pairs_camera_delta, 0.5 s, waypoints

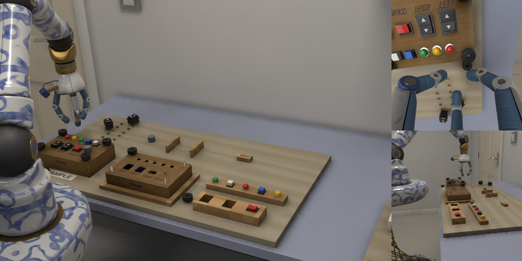R -357 -36 1627, 7 90 44, -40 -37 84, 38, tips 0 -27 147, 24 13 146, -23 14 146. Base. Camera 766, -7 -90 -44

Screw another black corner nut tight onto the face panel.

position x=-19 y=+14 z=+27 rotation rx=-1.0 ry=-15.5 rz=-7.5 grip=+1 thumb thumb_x=+0 thumb_y=+1 thumb_z=+0 index index_x=+0 index_y=+0 index_z=+0 middle middle_x=+0 middle_y=+0 middle_z=+0 | base forward=+0 left=+0 turn_left=+0.0
